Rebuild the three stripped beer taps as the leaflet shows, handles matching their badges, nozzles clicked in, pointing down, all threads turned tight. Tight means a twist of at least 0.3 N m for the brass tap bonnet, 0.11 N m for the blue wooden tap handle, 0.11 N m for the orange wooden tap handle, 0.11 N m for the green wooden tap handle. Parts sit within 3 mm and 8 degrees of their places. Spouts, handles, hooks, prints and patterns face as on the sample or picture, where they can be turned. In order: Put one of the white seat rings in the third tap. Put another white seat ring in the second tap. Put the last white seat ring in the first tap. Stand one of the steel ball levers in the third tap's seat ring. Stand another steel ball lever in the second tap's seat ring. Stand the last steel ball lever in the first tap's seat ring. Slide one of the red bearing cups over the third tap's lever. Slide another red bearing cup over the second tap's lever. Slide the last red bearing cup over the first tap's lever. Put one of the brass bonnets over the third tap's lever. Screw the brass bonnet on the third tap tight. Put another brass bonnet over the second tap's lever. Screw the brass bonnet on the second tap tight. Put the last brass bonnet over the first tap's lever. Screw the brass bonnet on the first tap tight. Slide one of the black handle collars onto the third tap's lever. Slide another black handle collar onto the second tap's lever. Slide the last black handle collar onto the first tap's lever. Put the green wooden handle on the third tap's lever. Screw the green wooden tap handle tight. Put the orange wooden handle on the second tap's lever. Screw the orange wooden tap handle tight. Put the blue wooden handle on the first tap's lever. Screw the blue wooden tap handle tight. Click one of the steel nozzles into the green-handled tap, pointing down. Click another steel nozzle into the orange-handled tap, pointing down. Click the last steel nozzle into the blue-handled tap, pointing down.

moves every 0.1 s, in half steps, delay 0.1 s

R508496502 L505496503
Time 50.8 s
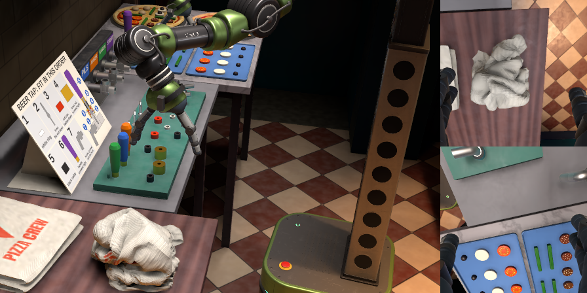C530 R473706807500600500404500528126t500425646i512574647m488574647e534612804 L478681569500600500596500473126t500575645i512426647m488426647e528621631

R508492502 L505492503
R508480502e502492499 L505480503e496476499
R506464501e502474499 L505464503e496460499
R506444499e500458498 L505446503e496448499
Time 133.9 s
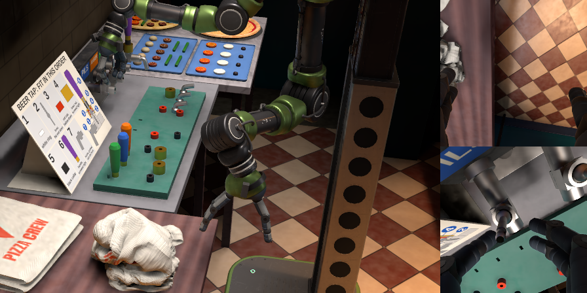C530 R428715732500600505553496585036t500473646i512526646m488525646e526661731 L521722544488598485599510487126t500575645i512426647m488426647e564674623

R625540516496480499500
R622548519496478499500
R617556523496478499500
R606560522495478497500
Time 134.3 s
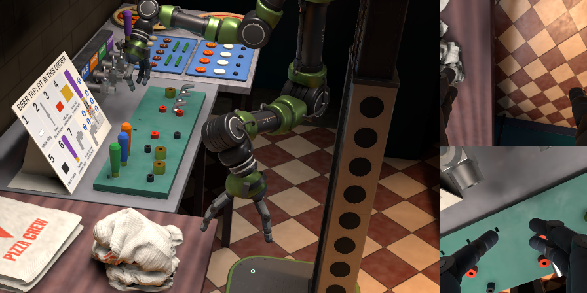C530 R449722735499600503543498590036t500473646i512526646m488525646e543669730 L521721545488598485599510487126t500575645i512426647m488426647e564674623

R587562520495482497500
R566558516497486499500
R541548510
R523534505500496500500
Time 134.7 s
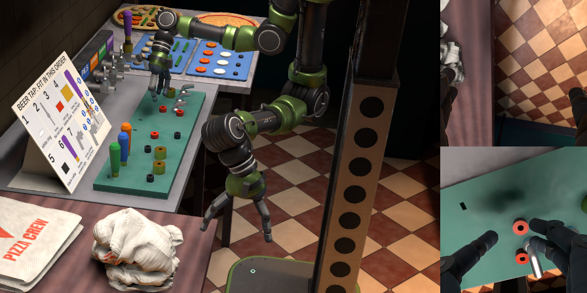C530 R463733738500600500533500594036t500473646i512526646m488525646e553672729 L521721545488598485599510487126t500575645i512426647m488426647e564674623

R509518501
hold
hold
R502500499
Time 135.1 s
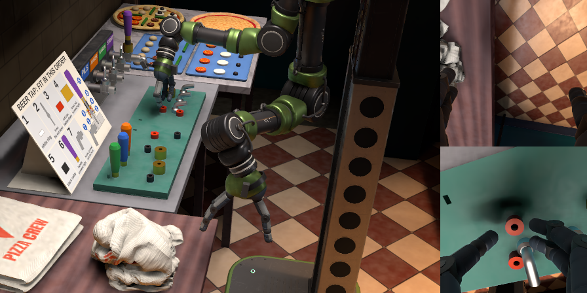C530 R465736739500600500532500595036t500473646i512526646m488525646e553672729 L521721545488598485599510487126t500575645i512426647m488426647e564674623

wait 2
R503508501
R503518501499498498500
R503526501
R500528500
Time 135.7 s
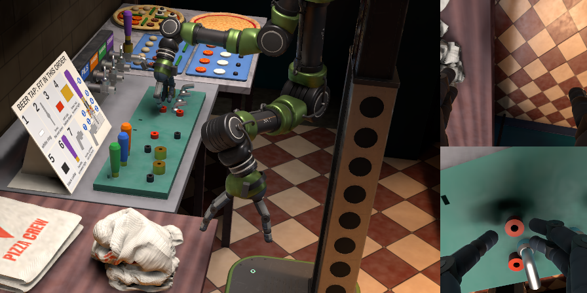C530 R465738739500600500531500595036t500473646i512526646m488525646e552672730 L521721545488598485599510487126t500575645i512426647m488426647e564674623

R502524499
R500516500
hold
hold
